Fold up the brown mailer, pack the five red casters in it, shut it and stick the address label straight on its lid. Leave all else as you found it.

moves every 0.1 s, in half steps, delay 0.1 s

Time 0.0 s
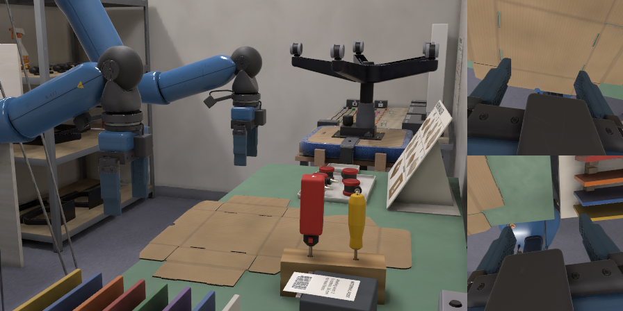C513 R452577480500600500473500404094e379544501 L506580577500600500472500404094e430536599

hold
B501504500
B502514499
B504526499
B506538499
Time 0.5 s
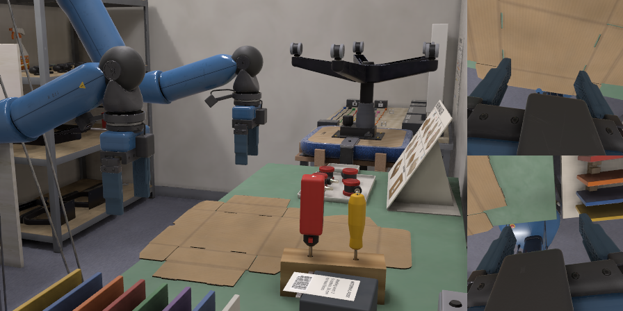C513 R453578483500600501472501404094e380544503 L507580580500600501472501404094e432536601

B507548498
B508555498
B509558498
B509557497
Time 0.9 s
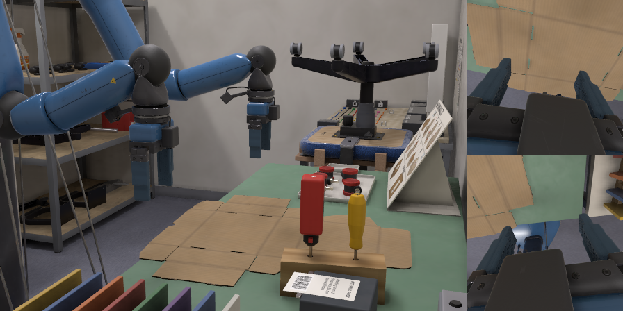C513 R463577504500600500472500404094e389544522 L517580601500600500472500404094e440536619

B508553497
B507546498
B506536499
B504525499
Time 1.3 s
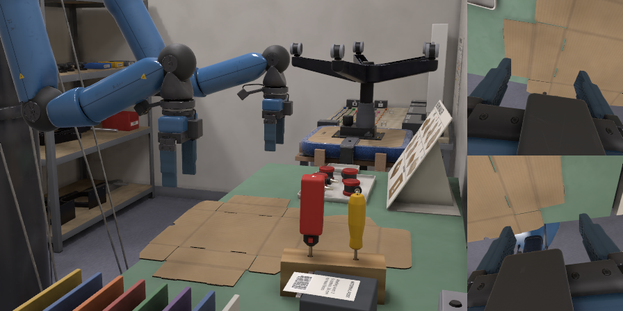C513 R472577524500600500471499404094e398544543 L527580620500600500471500404094e451536640

B502512499
hold
hold
hold
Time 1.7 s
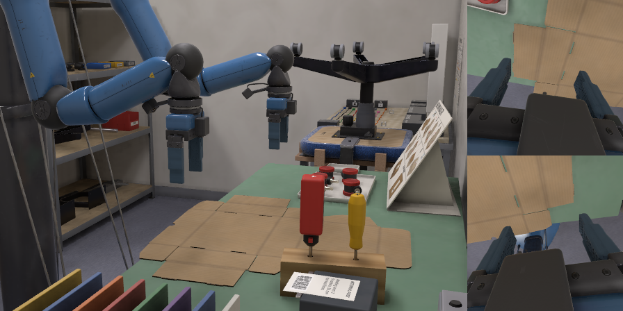C513 R474577527500600500471500404094e401544549 L529580624500600500471500404094e454536646

hold
hold
R506510519498500496500 L483508503498500496500
R511522530497500490500 L461512497497500493500
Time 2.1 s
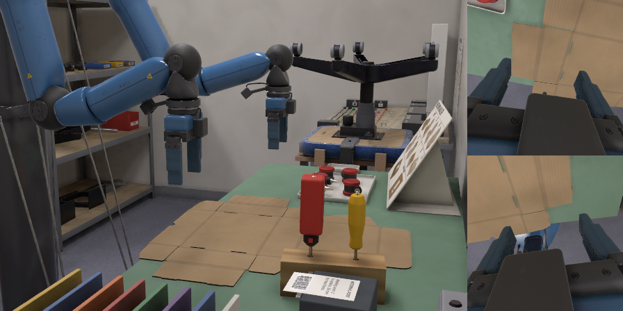C513 R474578528500600500471500404094e401544549 L529580623501600500471500404094e454536646

R513532536496500485500 L441516493497500490500
R516538543496500482500 L431518490496500488500
R513534541496500485500 L425522491496500488500
R511526533496500488500 L429522493495500489500
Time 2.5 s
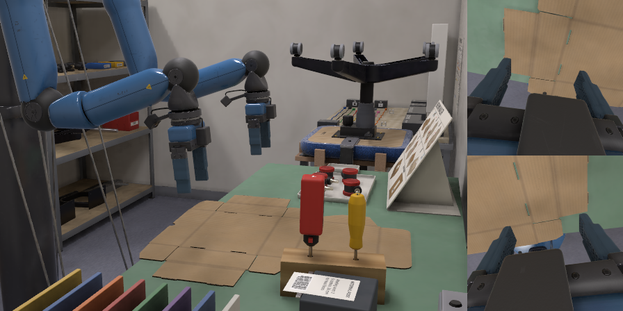C513 R477585536511599496471500404094e395545552 L515584622508600497471500404094e439542649

R509514519 L442520496497500490500
L456516496497500493500
R502500501 L477510498
hold
